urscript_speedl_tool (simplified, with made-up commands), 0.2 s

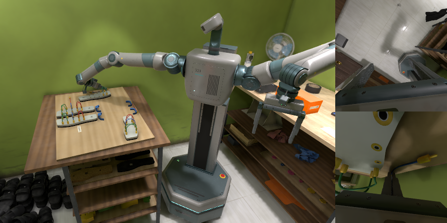R -500 801 1713, 48 58 66, -80 -1 60, 2. L 451 514 720, 0 100 0, -91 0 42, 128. Base. Camera 833, 2 51 86, 100 -4 0

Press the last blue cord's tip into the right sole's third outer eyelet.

right: speedl(in_tool([0.000, 0.000, 0.000, 0.00, 0.00, 0.00]), a=5)
right: rq_move(255)
left: speedl(in_tool([0.000, 0.000, 0.000, 0.00, 0.00, 0.00]), a=5)
left: rq_move(0)
set_base([0.000, 0.000, 0.00])
